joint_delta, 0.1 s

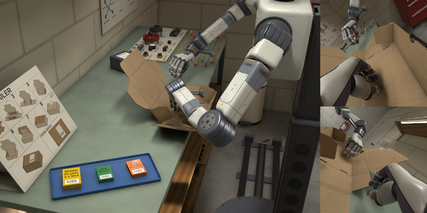R joints 66 69 -106 98 4 34 48, 472 -223 913, 26 49 -84, 23 81 54, 9, tips 15 35 124, 21 59 126, 4 59 126, -12 60 122, -28 62 109. L joints 28 39 -58 110 -111 49 146, 401 28 860, 3 -19 -98, -14 97 -19, 11, tips 15 -34 124, 21 -60 126, 4 -60 125, -13 -61 122, -27 -62 109. Torso joints 774. Base. Camera 100 1541 1704, 22 -85 -47, -97 -26 1

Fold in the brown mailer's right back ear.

R401451579440595471376501t500499501i500500500m500500500r500500500l499500500 L493497497484508490481509t498510502i500500500m500500500r500500500l500500500 B500500500
